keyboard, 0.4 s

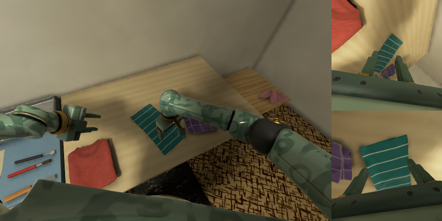R 17 585 309, 0 100 0, -75 0 -66, 90. L -275 477 288, 33 81 49, 23 -57 79, 40. Base. Head 8 54. Camera 1457, 0 81 59, 100 0 0

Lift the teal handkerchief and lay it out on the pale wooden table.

R> f16 w1
